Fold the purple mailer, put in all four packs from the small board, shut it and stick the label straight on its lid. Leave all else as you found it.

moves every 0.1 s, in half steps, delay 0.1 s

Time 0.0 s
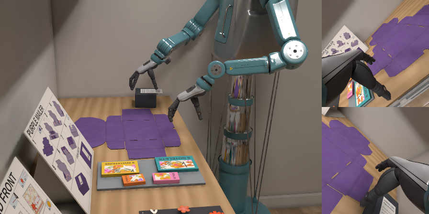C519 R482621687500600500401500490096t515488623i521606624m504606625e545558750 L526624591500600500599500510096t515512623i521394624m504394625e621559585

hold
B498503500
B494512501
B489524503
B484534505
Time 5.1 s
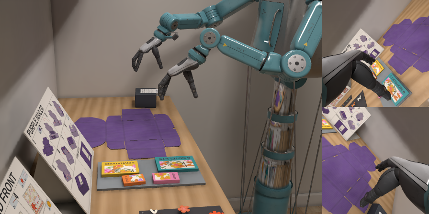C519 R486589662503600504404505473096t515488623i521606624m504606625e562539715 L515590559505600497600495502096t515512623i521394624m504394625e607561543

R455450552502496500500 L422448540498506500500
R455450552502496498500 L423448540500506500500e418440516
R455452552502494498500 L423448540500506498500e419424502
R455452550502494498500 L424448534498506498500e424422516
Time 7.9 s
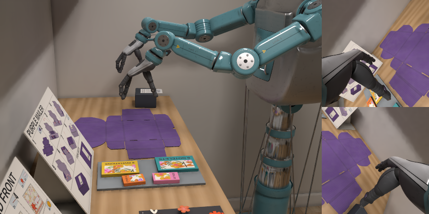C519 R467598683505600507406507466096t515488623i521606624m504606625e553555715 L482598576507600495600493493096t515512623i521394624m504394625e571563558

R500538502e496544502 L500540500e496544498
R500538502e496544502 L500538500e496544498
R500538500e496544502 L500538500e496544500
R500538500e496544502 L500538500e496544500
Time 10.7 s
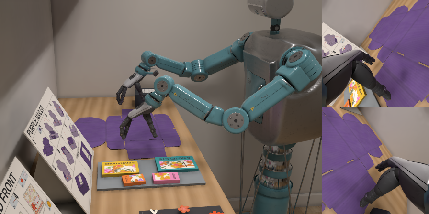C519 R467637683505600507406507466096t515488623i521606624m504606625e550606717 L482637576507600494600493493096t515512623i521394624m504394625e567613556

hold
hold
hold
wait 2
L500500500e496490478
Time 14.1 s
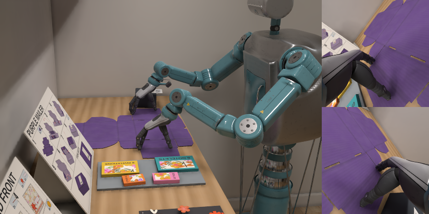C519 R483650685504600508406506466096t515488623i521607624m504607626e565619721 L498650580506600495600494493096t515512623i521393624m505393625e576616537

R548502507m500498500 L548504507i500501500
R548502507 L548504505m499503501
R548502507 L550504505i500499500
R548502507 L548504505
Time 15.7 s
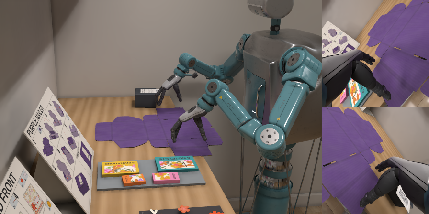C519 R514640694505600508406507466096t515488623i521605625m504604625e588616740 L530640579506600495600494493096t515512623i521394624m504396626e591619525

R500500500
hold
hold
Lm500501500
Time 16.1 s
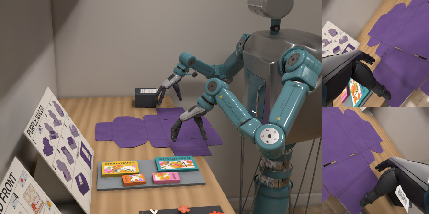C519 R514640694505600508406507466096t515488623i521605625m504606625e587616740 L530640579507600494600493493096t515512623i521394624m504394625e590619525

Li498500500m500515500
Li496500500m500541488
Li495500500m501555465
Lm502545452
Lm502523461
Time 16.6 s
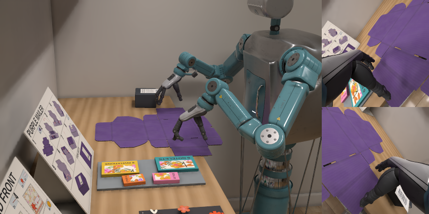C519 R514640694505600508406507466096t515488623i521605625m504606625e587616740 L530640579507600494600493493083t515512623i518394624m504434614e590619525

hold
hold
Lm500500498
Rm500499500
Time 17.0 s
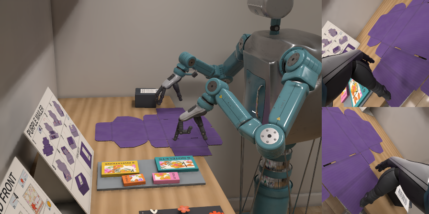C519 R514640694505600508406507466096t515488623i521605625m504606625e587616740 L530640579507600494600493493071t515512623i516396624m506457575e590619525

Ri498501500m500485500
Ri496501499m500459487
Ri495501499m501444464
Rm502454452
Rm502477462
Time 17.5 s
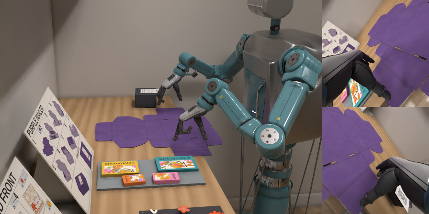C519 R514640694505600508406507466083t515488623i517605624m504566613e587616740 L530640579507600495600493493071t515512623i516396624m506456574e590619525

Ri499500500m501494481
hold
Rm500500498
hold
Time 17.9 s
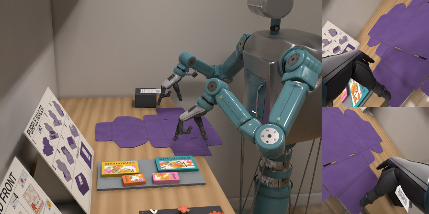C519 R514640694505600508406507466072t515488623i515606624m506544575e587616740 L530640579507600494600493493071t515512623i516396624m506456574e590619525

R492502495498494502500t500505502i500489502 L492502503502508502500t500495501i499507501
R481506486494480503500t500511501i500483500 L477506508504520504500t500489501i499512501
R474510479491470505500t500511501i500484497 L469510511505530507500t500488501i500512500
R470512479491468507500t500511500i500488490 L465510512507532509500t500489499i500507499
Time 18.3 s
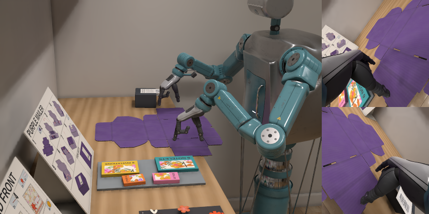C519 R511641692503600505410505457058t515495625i515592625m506544574e587616739 L527641581504600496598495483059t515505624i515406627m506456574e590619525

R470512479491466507500t500509496i500495492 L465510512507532509500t500489494i500507491
R470510479489466505500t500511489i500496492 L467510513507534509500t500488487i500510484
R470510479489468505500t500511485i500496493 L467510513507534509500t501488491i500508494
R470510477491468507500t500511496i500494498m500500499 L465510512509532509500t500488498i501509499m500500498
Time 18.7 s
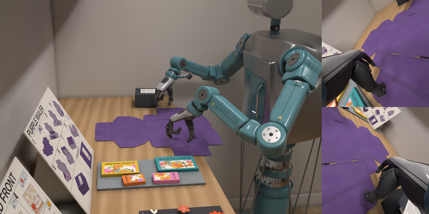C519 R504643687498600499424498436039t516509618i516583615m506544574e583616738 L519643584498600500591502459037t516490616i515419615m506456574e590617523

R470510477491466507500t500498501i500499497m500500499 L465510512509532509500t499499496i500501496m500501500
R470510479491466505500t500500496i500500498m501500500 L467510513507534509500t499496495i500503497m500500499
R470510479491468505500t500505495i501496499m500500499 L467510513507534509500t500490493i501509496m500500498
R470512479491468507500t499500496i500500499m500500501 L465512512507532509500t500502498i500497499m500500501
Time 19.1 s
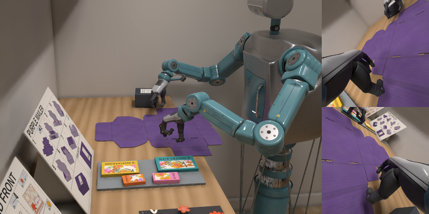C519 R498645682495600491442490419034t516513613i516580610m507544574e577616734 L512646587492599507578510438028t515483611i515423613m506457573e588615523

R470512479491468507500t499502500i500497499m499500500 L465510512507532509500t501499501i501503498m500500499
R470510479491466505500t500505500i500494497m500500498 L467510513507534507500t500508499i499493497m500500502
R478506484493474505500t500500499i499500500m499500500 L473508509505526507500t500500499i500500499m500499500
R489504491496488504500t500498498i499504501m500500501 L486504503504512504500t500504499i499495500m500500501
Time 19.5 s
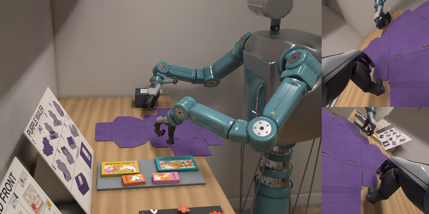C519 R491648677494598483464482409026t515518611i516574609m506544573e568616728 L504648590490598514560518422028t516483610i516424610m506457573e583613525

Rt500496498i499506501 Lt500503499i500497499m500500501
hold
Li500499499
R498510502 L498510500
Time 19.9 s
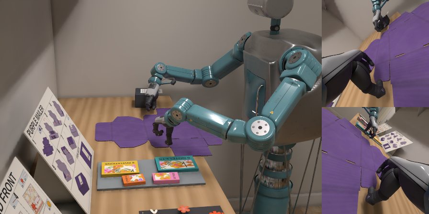C519 R491648676493598482466481408032t515514609i515580610m506544574e566616726 L503648590489598516558519421033t516486609i516420609m506456574e582613526

R492524499 L492526497
R490532497 L492532499498498500500
R494524495 L494524501
R501514494 L497512506
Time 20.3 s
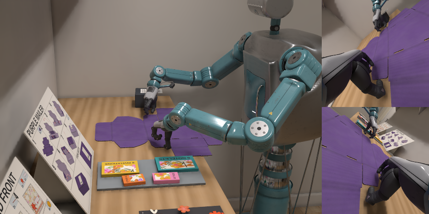C519 R489653676494598482466481408032t515514609i515580610m506544574e566617724 L502653589489598515558519421033t516486608i516420609m506456574e582614528

R503506490502500500500 L499506510
R501502488 L499502512
R501502488 L499502512t500500501
R501498490 L499500510
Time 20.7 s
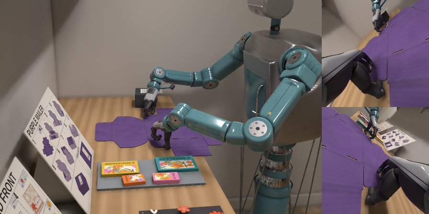C519 R489654674493598483466482408032t515514609i515580610m506544574e566618723 L501654591489598515558518421033t515486608i516420609m506456574e581615529

R501494492t501500500 L499494508
R501486492 L499488508
R501478492 L499478510t502498500
R501472488498500500500t503502500 L499470512
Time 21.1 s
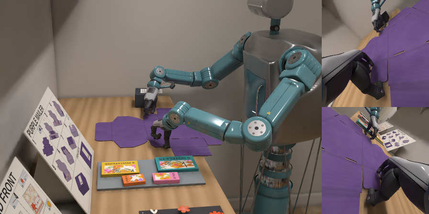C519 R489652673494598483467482407034t514512609i515580610m506544574e565617723 L501652592489598514558518421035t513488610i516420609m506456574e580615529

R501468486t503502499 L499468514502500500500t503497499
R502468482t504503499 L498468518t504496498
R504472480t504504498 L498470522
R503480486 L498478516t504495498
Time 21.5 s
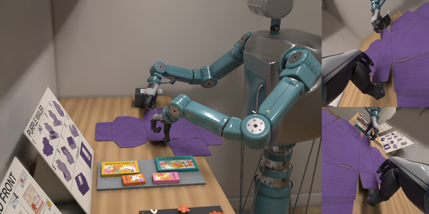C519 R490645671493598483467482407035t514512610i515580610m506544574e564616724 L501645594489598514558518421035t514488610i516420609m506456574e579613529

R500490498 L500488504
R499504512t504503499 L503504490t504496498
R498520524 L504520476t503497499
R495536528t499499501 L505536472t500501500
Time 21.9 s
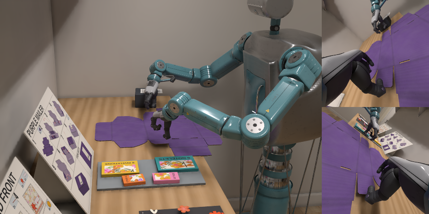C519 R490644672494598483467482408031t518516608i515580610m506544574e564615724 L501644593489598515558518421030t518484608i516420609m506456574e578612529

R496546520t498498501 L502546478t498502501
R499540512 L501540488t498503501
R499520506 L501520494t498502501
hold
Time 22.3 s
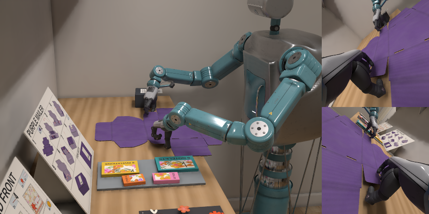C519 R489652676494598482467481408032t516514609i515580610m506544574e565617724 L502653589489598515558519421032t516485608i516420609m506456574e582614528

R500500500
Rt499500500
R500502496 L497502506
R501506488 L494506516500502500500
R502508480 L494508521e489498511
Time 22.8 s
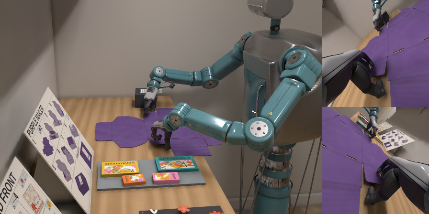C519 R489653676494598482466481408032t515514609i515580610m506544574e566617724 L501653590489598515558519421033t516486609i516420609m506456574e582615528

R502506480 L496504520
R504502480504500500500 L498502518496500500500
R504502478512500503500 L498502520488500499500
R502500482520500504500 L496500518480500498500
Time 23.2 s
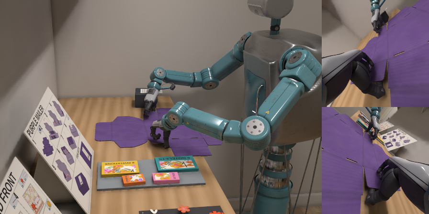C519 R490654671493599485467484407032t515514609i515580610m506544574e565618723 L501654594489599513558517420033t515486609i516420609m506456574e579614530

R501496490528500505500 L497496512472500495500
R501492494532500503500 L499492508468500495500
R501490494534500503500 L499490508464500496500
R501488492536500506500 L499488508462500496500
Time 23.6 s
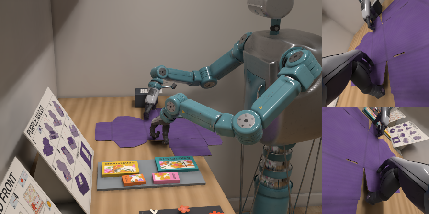C519 R490653670490599506467502406032t515514609i515580610m506544574e563616722 L500653596492599492558498418033t515486609i516420609m506456574e573611535

R501490490538500506500 L499488508462500494500
R501490490538500506500t501499500 L499490508464500494500
R501490490538500506500 L499492510464500494500
R503492490538500504500 L499492510462500494500
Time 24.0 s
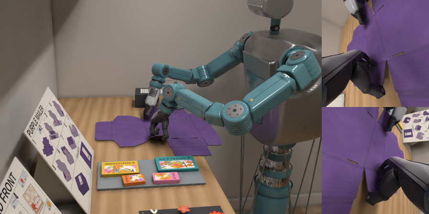C519 R490651669486593533466527410033t515514609i515580610m506544574e558614719 L500651596496594465557474422033t515486609i516420609m506456574e565606542

R503492488536500504500 L499492512462500496500
R502486484524502504500 L496486516474498499500
R501476474501506506500t500501500 L493476525497494506500
R501472466483510506500 L493472533513490509500t501499500
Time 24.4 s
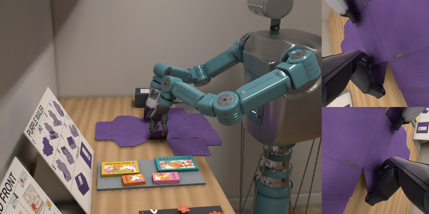C519 R490648667484584551464543417034t516513609i515580610m506544574e552612713 L500648599498584446558457431033t515486609i516420609m506456574e559601552

R502476462477514508500 L492474537519486512500
R502482460479514508500 L492480539519484514500
R502486458479514510500 L492486541518486516500
R502492458479514512500 L492494541516486518500
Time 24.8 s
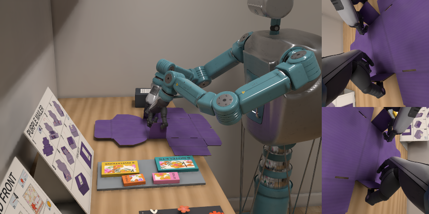C519 R490643658483590539454528416033t516514609i515580610m506544574e553613711 L498643607495590458568472432033t516486609i515420609m506456574e559601554

R502498460480516514500 L490500541514486518500
R502506462482516514500 L490506537512484519500
R501514466482518514500 L493512533512482519500t500500499
R501520470481518512500 L493518527516482518500
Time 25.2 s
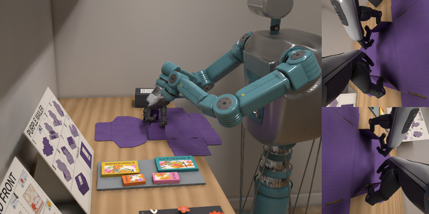C519 R491643649478593528442511419033t516514609i515580610m506544574e556618708 L495643616486593466578489439033t516486609i515420609m506456574e560605557

R500524476477520510500 L494524521520480516500
R500526480475520508500 L494528518523480514500e520528500
R502528484475520506500 L496528516523480512500
R501524488477518506500t500501499 L497526512521482510500
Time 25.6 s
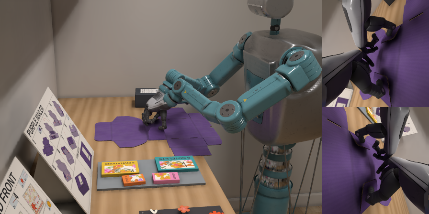C519 R490649645475596516429494430032t515514609i515578610m506544574e563624707 L494649620480596478587507452032t516486608i516422610m506456574e564611558

R499520492479516504500 L497520506519482508500i500498500
R498514496484512502500i500502500 L498514500514486505500t500500501i500498500
R500510500490506501500i500501500 L500510498508494503500i500499500
R500498504490498499500 L499498494510502501500
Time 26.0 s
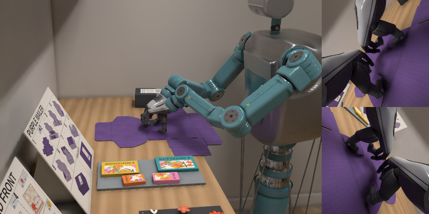C519 R490651643474596505422482440031t514515607i515580610m506544574e569629706 L493651621477597488592517464032t514485607i515420609m506456574e568616559

R499478512482492496500t503499502i500499500 L499478488518508502500i500501500
R498456520474488495500t502498502 L502458482526512503500t502501501
R500446520472486495500 L506446481528514503500t501501501
R503440526481484494500 L513440473520516500500
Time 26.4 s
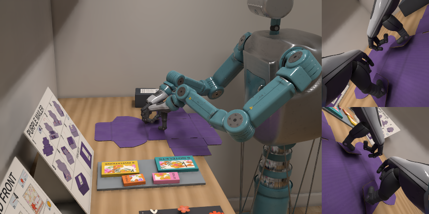C519 R490645645477597490426476438032t516514609i515580610m506544574e569627711 L494645620476597504589524461033t516486609i515420609m506456574e570617552

R512432541495482491500 L524432462509518495500
R526440559503480492500 L541440452501520494500t500500499e503466428
R539466574505480494500 L556466439497520494500
R546492583502482496500e545476573 L567492430496518496500
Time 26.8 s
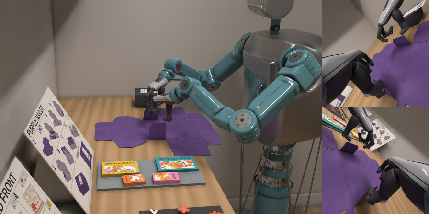C519 R494632655483597483433476429033t516514609i515580610m506544574e567620722 L500632611479597513583525451033t516487609i515420610m506456574e572612539

R547506587502484498500e557476570 L570506429496516496500
R549512587502484498500e561470569 L572512429498516496500
R549514587502484496500e564464567 L572514429498518496500
R549514587502482496500e562462559 L572516429498518496500
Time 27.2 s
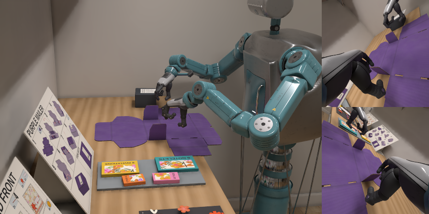C519 R505633674487598482442478421033t516514609i515580610m506544574e579614737 L516633596482598514577522440033t516486608i515420610m506456574e583609521

R549514589504482498500e563464551 L570514429498516496500
R537512570504488498500e549472535 L554510445498512498500
R519508534502494498500 L527506473498506498500
hold
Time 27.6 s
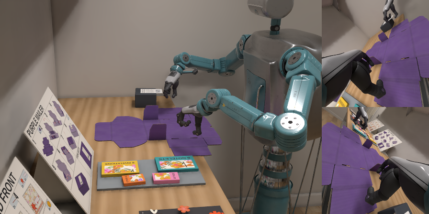C519 R514635689489598483451480416033t516514609i515580610m506544574e591607748 L529635584485598514571521433033t516486608i515420610m506456574e598603506

hold
hold
hold
hold
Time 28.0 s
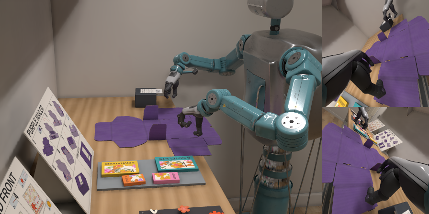C519 R514636690490598483451480415033t516514609i515580610m506544574e592607748 L529636583486598514571520432033t516486608i515420610m506456574e599602506

R500502502
hold
hold
hold
R519516532498494500500 L529518475502506502500
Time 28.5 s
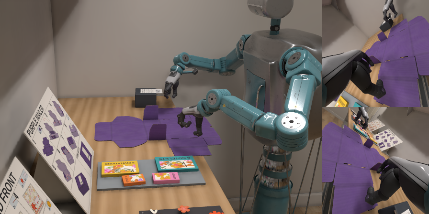C519 R514636690490598483451480415033t516514609i515580610m506544574e592607748 L529636583486598514571520432033t516486608i515420610m506456574e599602506

R538536562496490502500 L555536449504510504500
R545556567491490505500 L564556446507510507500
R538566556487492507500 L551564457509508509500
R521548532 L529546475
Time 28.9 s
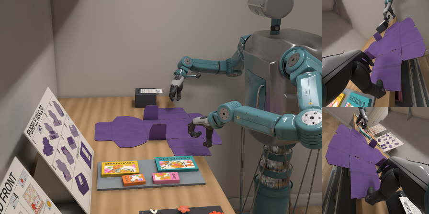C519 R521645701488597478457475413033t516514609i515580610m506544574e602608749 L539645574483597518566525429033t516486608i515420610m506456574e612597499

R507518511 L509518491502502502500
hold
L500500500
hold
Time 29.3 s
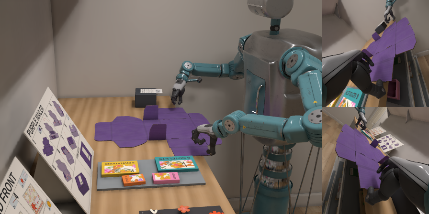C519 R523649704488596475458472414033t516514609i515580610m506544574e606611747 L541648572481596520564528428033t516486608i515420610m506456574e617595497

hold
hold
hold
R500498500
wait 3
R498518502496500502500 L500518500504498500500
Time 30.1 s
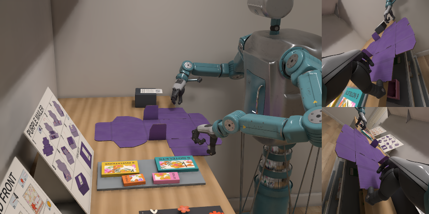C519 R523648704488596475458473414033t516514609i515580610m506544574e606611747 L541648572481596520564528428033t516486608i515420610m506456574e617595497

R496536504494498503500 L502534500506498503500
R498538500494498503500 L502536502506500505500
R501526494 L499526506
R501514486 L499516514
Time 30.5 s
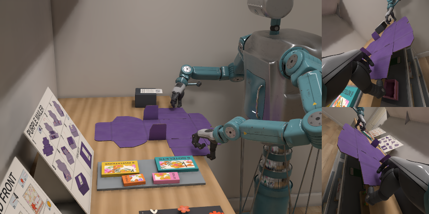C519 R522654704487595472459469414033t516514609i515580610m506544574e606614745 L541654573479595523564531430033t516486608i515420610m506456574e617597498

R502504478 L498506522
R502498476506500499500 L496498524496500496500
R504496478513500495500 L496494522491500491500
R501492486521502494500 L494490516481500488500
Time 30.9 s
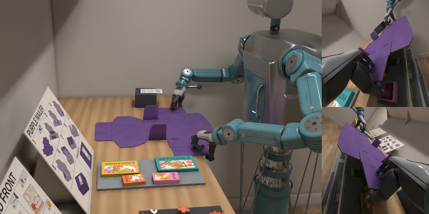C519 R523655700487595473459470414033t516513609i515580610m506544574e606615744 L541656577480595523564530429033t516487608i515420610m506456574e616601500

R499488492527502495500 L497486508475500487500
R501486494532500497500t499501499 L499486506469500489500t499499500
R501486494534500501500 L499486506465500492500
R501486492536500504500 L499486506462500494500
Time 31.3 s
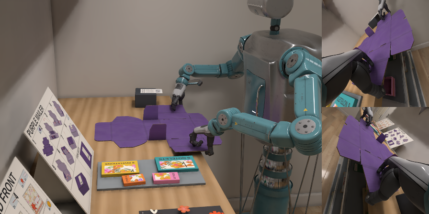C519 R523653698490599492458488410033t516513609i515580610m506544574e602609748 L541653578489599506566512426033t516487609i515420609m506456574e609604504

R503488492538500506500 L499488508462500494500
R501488490538500506500 L499490510462500494500
R501490490536500506500 L499490510462500494500i500500501
R501490490536500506500i500501500 L499490512462500494500
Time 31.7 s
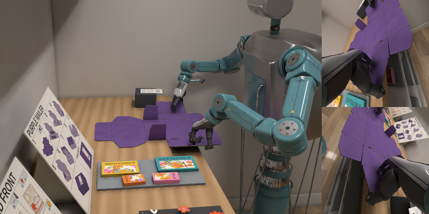C519 R523651697486597519457512410032t515514609i515579609m506544574e597604751 L540651579492597479566489426033t515486609i515420609m506456574e598608510

R503490490538500504500 L499490512462500494500
R503492488538500504500 L499492514463500492500
R502492484534498503500t501500500 L498492516465502492500t501500501
R507484475521490496500i500500501 L499486526479510490500
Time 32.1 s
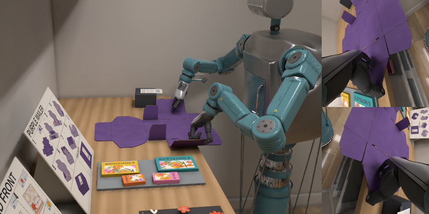C519 R523648697482588544457534416033t515514609i515580609m506544574e588606748 L540648580496588453565467432032t515486609i515421610m506456574e585610521

R510476463503484486500 L500478538499516486500
R511476453485488486500 L497476548517512492500
R509478449473496491500t501501500 L493478552528504499500t502499499
R509482449469498493500 L493484554532502503500t502498499
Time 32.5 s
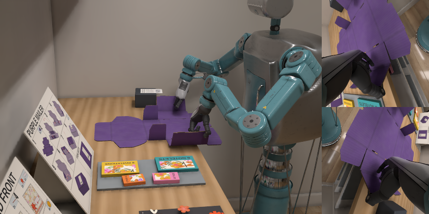C519 R525644690483587547465539415034t515513609i515580610m506544574e581609743 L540643587498587450558461428034t515487610i515420610m506456574e577610528

R505488450468500495500 L491490547532500503500
R490494463470502495500t502502499 L480494520530500503500t501498499
R474494475474502497500e502518484 L467494491526502503500
R468494483476502498500 L458494476524504502500
